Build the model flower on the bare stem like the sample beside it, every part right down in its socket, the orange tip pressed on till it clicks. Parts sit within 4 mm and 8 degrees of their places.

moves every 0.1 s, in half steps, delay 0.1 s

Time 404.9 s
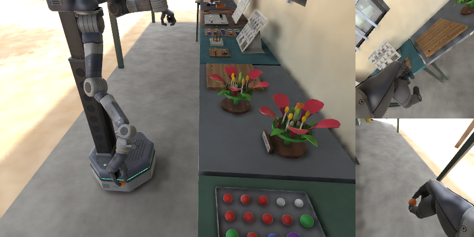C535 R434714424523594474425500434005t515533624i516562626m506545564r490542557l478541552e396634510 L486601680502600506400501506011t517472607i517435608m506457574r490460566l479461559e476555610

L522474553521492492500e511542518
L526468557522492491500e512548519
L529464557525494491500e511558521
L535460554528496490500e508566524
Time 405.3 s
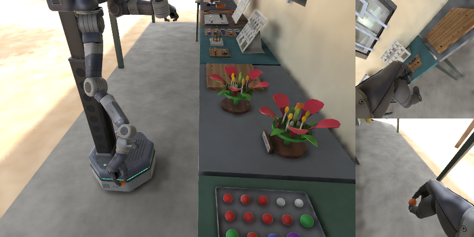C535 R434714424523594474425500434005t515533624i516562626m506545564r490542557l478541552e396634510 L491596690506598520400506501011t517472607i517435608m506457574r490460566l479461559e477562613

L540460551529498489500e504568531
L546460545529500489500e501576534
L552464535529504492500e496580537
L559472522527510495500e490584543
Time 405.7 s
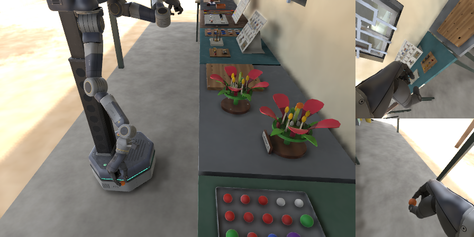C535 R434714424523594474425500434005t515533624i516562626m506545564r490542557l478541552e396634510 L500587702512591540401512502011t517472607i517435608m506457574r490460566l479461559e479577620

L565484509524514495500e482586546
L571504495521518498500e473590546
L571528479516522504500e465590547
L572554463510526507500e455590546
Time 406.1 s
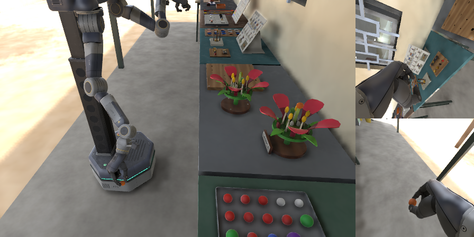C535 R434714424523594474425500434005t515533624i516562626m506545564r490542557l478541552e396634510 L517584704519581556402512516011t517472607i517435608m506457574r490460566l479461559e473600632

L570576442506532511500e446586543
L570584410503538514500e443576535
L575564376499546507500e456554527
L580520353491552497500e481522529
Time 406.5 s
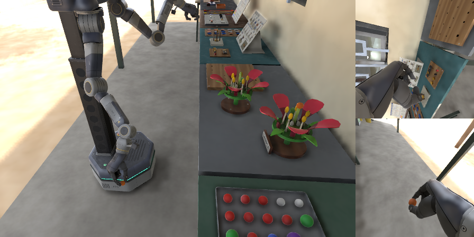C535 R434714424523594474425500434005t515533624i516562626m506545564r490542557l478541552e396634510 L532598691524580554407503537011t517472607i517435608m506457574r490460566l479461559e464614639

L574484344481552494500e504496534
L557472345476550497500e514482541
L536480350473550502500e516478542
L516496359474546511500e514478543
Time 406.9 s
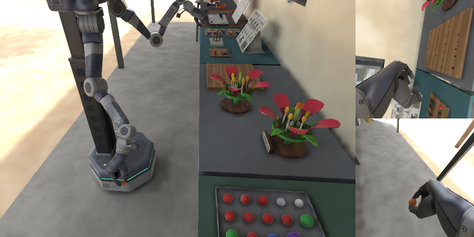C535 R434714424523594474425500434005t515533624i516562626m506545564r490542557l478541552e396634510 L548600657541585533427509568011t517472607i517435608m506457574r490460566l479461559e463615646

L497508371475542518500e513478545
L482520387477536525500e510476545
L470528406477530531500e509476544
L462532424477526536500e507474545
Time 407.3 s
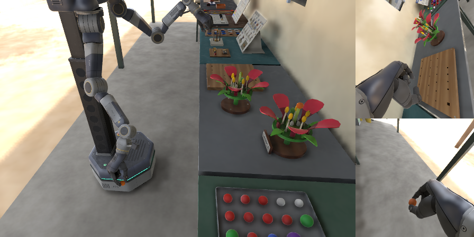C535 R434714424523594474425500434005t515533624i516562626m506545564r490542557l478541552e396634510 L548603627534594505449514585011t517472607i517435608m506457574r490460566l479461559e465610655

L457536441479520540500e506474544
L456538459480514542500e504474542
L457536473483508542500e501474540
L457534485485502543500e501474537
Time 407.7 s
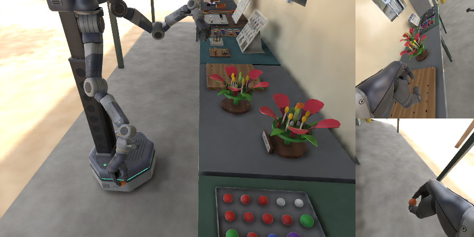C535 R434714424523594474425500434005t515533624i516562626m506545564r490542557l478541552e395634510 L539613613504599486458514590011t517472607i517435608m506457574r490460566l479461559e466605665

L462530494487498543500e501474534
L465530503489496541500e501476531
L471524508489494539500e500476530
L476522514490490537500e498478526
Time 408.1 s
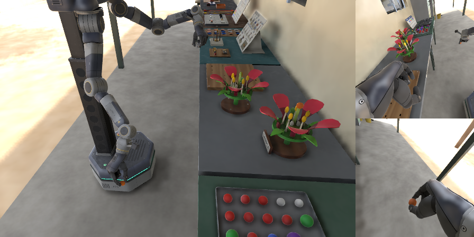C535 R434714424523594474425500434005t515533624i516562626m506545564r490542557l478541552e396634510 L529620610473593477454508588011t517472607i517435608m506457574r490460566l479461559e466600673

L481518518493488534500e498480523
L482514519494488530500e497484521
L486512517492490526500e498484517
L489510517494490521500e498488514
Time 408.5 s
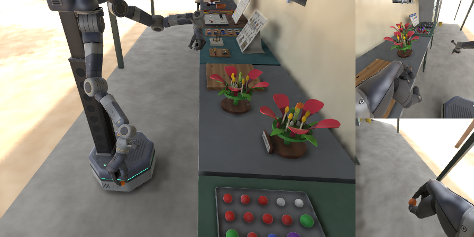C535 R434714424523594474425500434005t515533624i516562626m506545564r490542557l478541552e396634510 L524624613451580467444500583011t517472607i517435608m506457574r490460566l479461559e465596679

L492508517496490519500e499488513
L495504514498492514500e500490508
L496502510498494511500e502492504
L496502507499496507500e500494503
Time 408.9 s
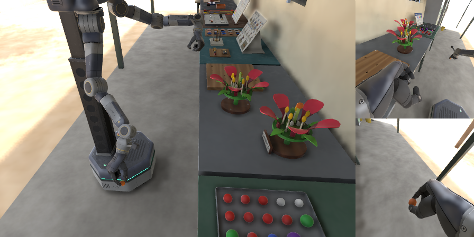C535 R434714424523594474425500434005t515533624i516562626m506545564r490542557l478541552e396634510 L522626616443573461440495580011t517472607i517435608m506457574r490460566l479461559e464594682

hold
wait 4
L497498500
hold
L497498500
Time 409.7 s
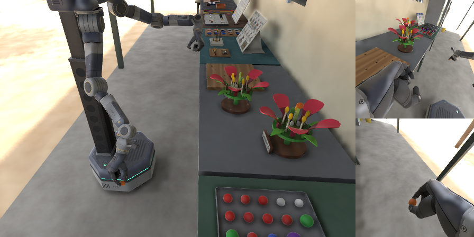C535 R434714424523594474425500434005t515533624i516562626m506545564r490542557l478541552e396634510 L522626617442571460438494578011t517472607i517435608m506457574r490460566l479461559e464593682

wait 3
Lt501502503i500496505m500500504
Lt501511512i499486514m499496520
Lt500526517i501471516m498475542
Lt498534512i503467509m499451544
Lt499527505i505480503m501449528
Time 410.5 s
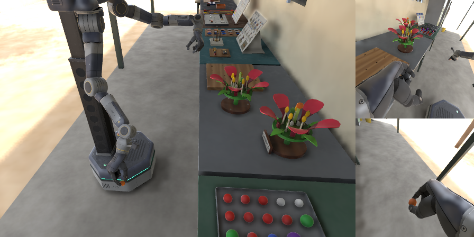C535 R434714424523594474425500434005t515533624i516562626m506545564r490542557l478541552e396634510 L522626617442571460438494578034t518484619i517418622m505452598r490460566l479461559e464593682

Lt498514500i506491500m502464508
Lt499506499i504497500m501480501
Lt499502499i502498499
Lm500496500
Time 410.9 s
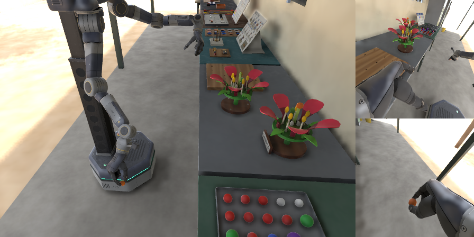C535 R434714424523594474425500434005t515533624i516562626m506545564r490542557l478541552e396634510 L522626617442571460438494578096t516511623i523396625m506398625r490460566l479461559e464593682

Rt500507498i501490497 Lt499494501i500505500m500507499
R501496501500498500500 Lt500485502i500510500m500512500
R508494500497496500500 Lt500486501m500512500
R520488499494490500500 Li501505498m500512500
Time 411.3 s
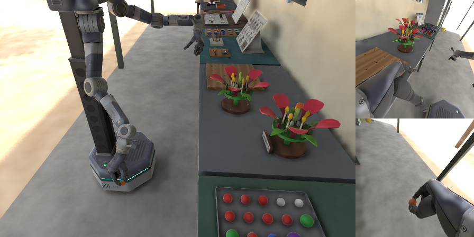C535 R434714424523594475425500433005t515533624i515561626m506545564r490542557l478541552e395634510 L522626617442571460438494578090t515507624i523404627m506401625r490460566l479461559e464593682

R534482499493482502500 Li501507499m500512500
R548474501490476502500 Lt500496499i500511500m500512500
R557468506487470502500 Lt500489500i500512500m500512500
R558464511485466502500 Lt500488500i500512500m500510500
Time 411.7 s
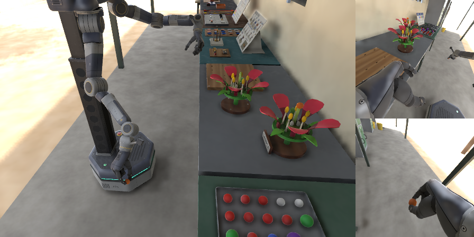C535 R443709424526592472436495423005t515533624i515561626m506545564r490542557l478541552e395635511 L522626617442571460438494578062t515495625i524417626m506418625r490460566l479461559e464593682

R560462515486466501500 Lt500490500i500505500m500505500
R559464522486466501500 Lt500497500m500501500
R556464528484466499500 Lt500498499i500503499m500503499r500500499
R555464535484466499500e487508529 Lt500497500i500503500m500502500r500500501
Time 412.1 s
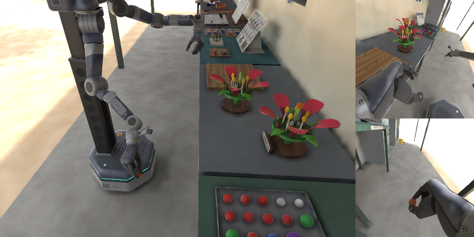C535 R455702427531590470456486412005t515533624i515561626m506545564r490542557l478541552e394636515 L522626617442571460438494578044t515484625i524424625m506425625r490460566l479461559e464593682

R552464541486464501500 Lt500498500i500501500m500501500r500500501
R550464546486464501500 Lt500494500i500502500m500502500r500500499l500499499
R550464552484466499500e507510563 Lt499500500i499500500m501500500r500500499l500500501
R547464558486466498500e514510573 Lt500499500i500500501r501500500l500500501
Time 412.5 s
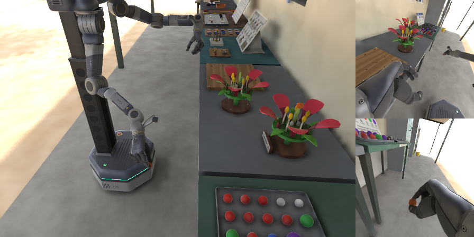C535 R469693437540586470483474405005t515533624i515561626m506545564r490542557l478541552e393638527 L522626617442571460438494579037t515480624i524427625m506428625r490460566l479461559e464593682

R545466563486466498500e513506575 Li500499500m500499500r500500501
R541466568486466498500
R538466574486464498500
R535466577486466498500
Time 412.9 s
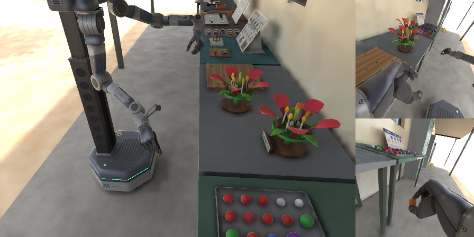C535 R479686452549583473508464407005t515533624i515561626m506545564r490542557l478541552e395639544 L522626617442571460438494578038t515480624i524427625m506427625r490460566l479461560e464593682

R536468582486466498500
R536468588486464498500
R533468591487464496500
R529470595487466496500
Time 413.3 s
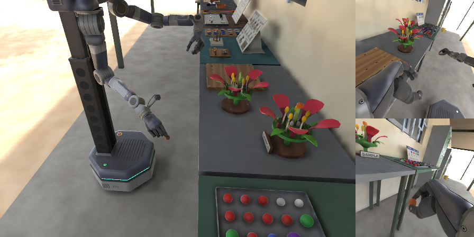C535 R487680468556580477528456415005t515533624i515561626m506545564r490542557l478541552e393637553 L522626617442571460438494579038t515480624i524426625m506427625r490460566l479461560e464593682

R528470597487466496500
R526472601487466496500
R526472604487466496500
R524474607487466496500
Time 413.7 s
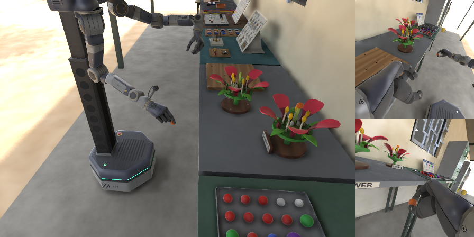C535 R493673490563576484547447430005t515533624i515561626m506545564r490542557l478541552e384635557 L522626617442571460438494579038t515480624i524426625m506427625r490460566l479461560e464593682

R524476610487464496500
R522476611488464495500
R521476610490466493500
R520476611488466495500
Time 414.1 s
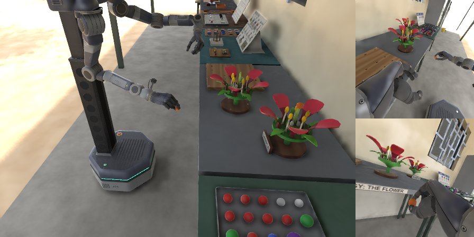C535 R499667514568573494561439450005t515533624i515561626m506545564r490542557l478541552e376633557 L522626617442571460438494579038t515480624i524426625m506427625r490460566l479461560e464593682

R518478613488466495500
R517478611488466495500
R517480611490466493500
R514480611490466493500
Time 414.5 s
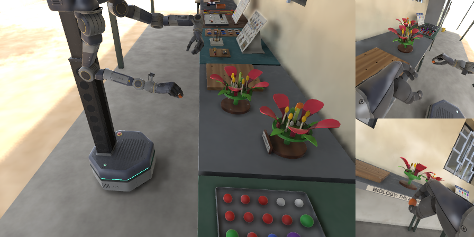C535 R504662542571570507569432475005t515533624i515561626m506545564r490542557l478541552e373633553 L522626617442571460438494578038t515480624i524426625m506427625r490460566l479461560e464593682

R512482610490466493500
R512482607490466493500
R512484604490466493500
R511484603490466493500
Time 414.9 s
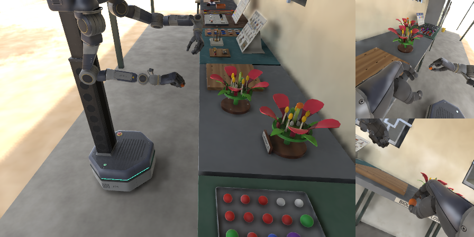C535 R506658564571568518570428496005t515533624i515561626m506545564r490542557l478541552e375635548 L522626617442571460438494578038t515480624i524426625m506427625r490460566l479461560e464593682

R508484600491466492500
R505486597491466492500
R503486593491466492500
R502488586493468493500
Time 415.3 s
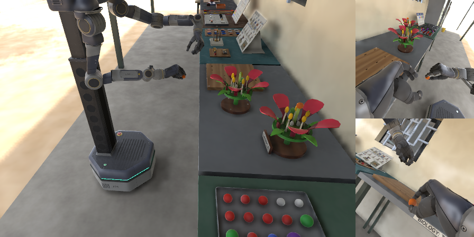C535 R509655589568566532562425522005t515533624i515561626m506545564r490542557l478541552e388638537 L522626617442571460438494578038t515480624i524426625m506427625r490460566l479461560e464593682

R498490575493470493500
R497490560494476495500
R494492541496482496500
R495496523
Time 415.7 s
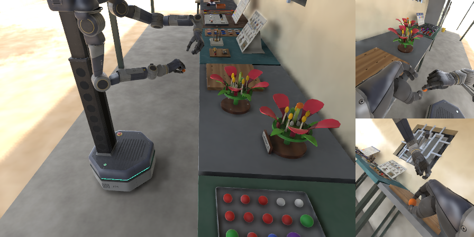C535 R509653604565564541554423536005t515533624i515561626m506545564r490542557l478541552e395639535 L522626617442571460438494578038t515480624i524426625m506427625r490460566l479461560e464593682

R497498509500496500500
hold
hold
hold
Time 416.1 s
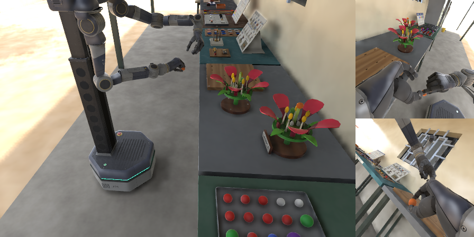C535 R508653607563564544551424539005t515533624i515561626m506545564r490542557l478541552e397639534 L522626617442571460438494578038t515480624i524426625m506427625r490460566l479461560e464593682

hold
hold
R496498496 L497498497
hold
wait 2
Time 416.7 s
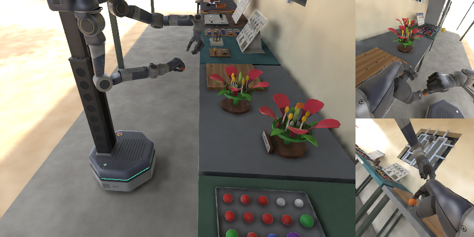C535 R508653607563564544551423539005t515533624i515561626m506545564r490542557l478541552e397639534 L522626617442571460438494579038t515480624i524426625m506427625r490460566l479461560e464593682

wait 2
B502500500
B509500500
B518500500
B528501501
R506502497500500500500 B536501501
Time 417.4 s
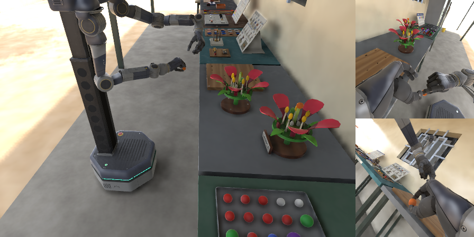C535 R511652607563564544551423539005t515533624i515561626m506545564r490542557l478541552e400639534 L525625617442571460438494578038t515480624i524426625m506427625r490460566l479461560e468593682

B543501501
B548501501
L497498497 B552502501
B554502501
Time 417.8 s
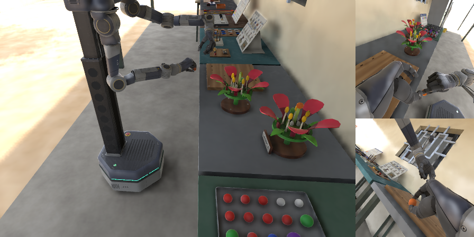C535 R530653606563564544551423539005t515533624i515561626m506545564r490542557l478541552e419639533 L544626616442571460438494578038t515480624i524426625m506427625r490460566l479461560e486593681

B555501502
B553501502
B550501501
B545501501
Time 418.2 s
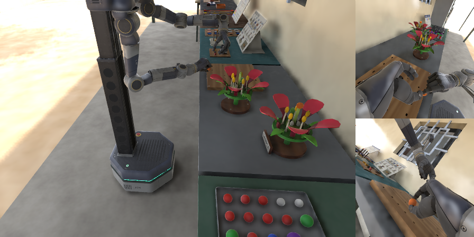C535 R557653605563564544551423539005t515533624i515561626m506545564r490542557l478541552e448639531 L571626615442571460438494578038t515480624i524426625m506427625r490460566l479461560e514593680

B539501501
B531501501
B522501500
B513500500
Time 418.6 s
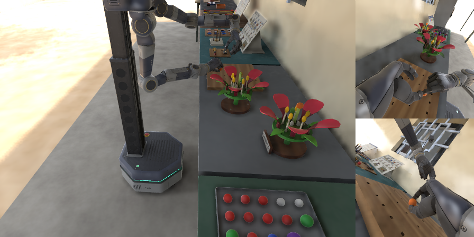C535 R571653604562564544551423540005t515533624i515561626m506545564r490542557l478541552e460639531 L585626614442571459438494578038t515480624i524426625m506427625r490460566l479461560e526593679

hold
hold
hold
hold
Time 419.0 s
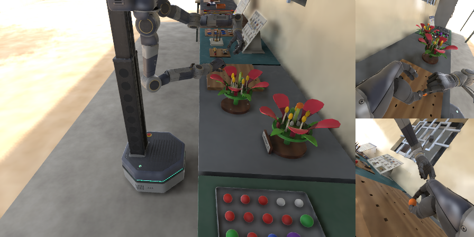C535 R574652604563564544551423540005t515533624i515561626m506545564r490542557l478541552e463639530 L588626614442571459438494578038t515480624i524426625m506427625r490460566l479461560e529594679

hold
hold
hold
hold
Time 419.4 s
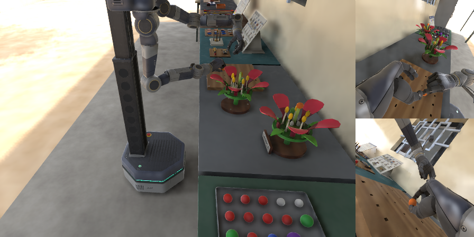C535 R574653604563564544551423540005t515533624i515561626m506545564r490542557l478541552e463639530 L588626614442571459438494578038t515480624i524426625m506427625r490460566l479461560e529593679

hold
hold
L499502499
L497508497
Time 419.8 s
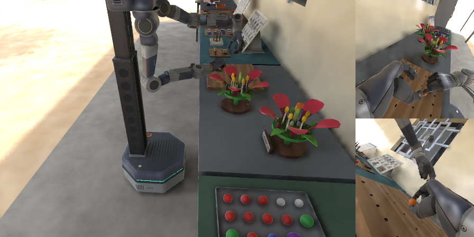C535 R574652604563564544551423540005t515533624i515561626m506545564r490542557l478541552e463639530 L588626614442571459438494578038t515480624i524426625m506427625r490460566l479461560e529593679

L496520496499502499500
L493530496
L490538493499502499500
L486544492497502500500
